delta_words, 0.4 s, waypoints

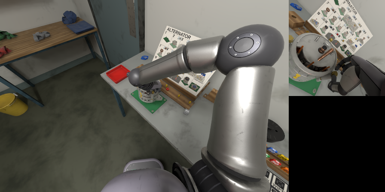R 49 458 353, 0 100 1, 84 -1 54, 8, tips 14 23 90, 16 51 92, 5 36 57, -8 34 51. Base. Head -6 54. Camera 613, 0 81 58, 100 0 0

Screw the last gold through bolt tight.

R near 1 ccw 25 close 6t500503500i499495498m500500506r500500504 B500500500
